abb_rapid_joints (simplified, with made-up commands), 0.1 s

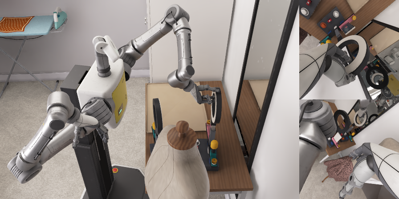R joints 125 147 -66 126 -46 113 158, 129 -428 570, -3 -22 -97, 76 63 -17, 104, tips 9 -10 133, 25 112 135, 7 113 135, -11 113 131. L joints 130 40 -107 111 -108 71 112, 620 54 493, 99 17 -1, 1 1 100, 25, tips 15 -29 134, 27 -71 135, 9 -71 135, -11 -46 60. Torso joints 795. Base. Camera 588 -1190 1515, -19 73 -65, 98 22 -4
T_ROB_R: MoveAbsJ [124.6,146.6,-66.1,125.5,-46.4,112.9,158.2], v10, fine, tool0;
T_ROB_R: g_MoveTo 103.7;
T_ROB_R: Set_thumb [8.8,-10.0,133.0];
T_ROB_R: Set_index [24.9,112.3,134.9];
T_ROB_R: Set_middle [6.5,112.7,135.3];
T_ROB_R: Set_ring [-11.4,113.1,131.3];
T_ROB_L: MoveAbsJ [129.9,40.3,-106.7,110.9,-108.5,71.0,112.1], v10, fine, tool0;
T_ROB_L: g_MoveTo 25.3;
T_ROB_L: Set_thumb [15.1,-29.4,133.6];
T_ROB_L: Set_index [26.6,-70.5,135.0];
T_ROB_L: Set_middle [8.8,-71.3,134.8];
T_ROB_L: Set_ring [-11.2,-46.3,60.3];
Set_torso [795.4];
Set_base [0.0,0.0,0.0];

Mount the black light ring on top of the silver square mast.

T_ROB_R: MoveAbsJ [124.6,146.6,-66.2,125.5,-46.5,112.9,158.1], v10, fine, tool0;
T_ROB_R: Set_thumb [8.8,-9.9,133.1];
T_ROB_R: Set_index [24.9,112.2,134.9];
T_ROB_R: Set_middle [6.5,112.7,135.4];
T_ROB_R: Set_ring [-11.4,113.0,131.4];
T_ROB_L: MoveAbsJ [129.3,39.8,-106.8,111.2,-109.4,71.1,113.2], v40, fine, tool0;
T_ROB_L: g_MoveTo 10.2;
T_ROB_L: Set_thumb [15.1,-72.4,113.6];
T_ROB_L: Set_index [23.1,-49.8,127.1];
T_ROB_L: Set_middle [6.2,-51.0,124.9];
T_ROB_L: Set_ring [-11.2,-46.1,60.0];
Set_base [0.0,-0.1,0.0];
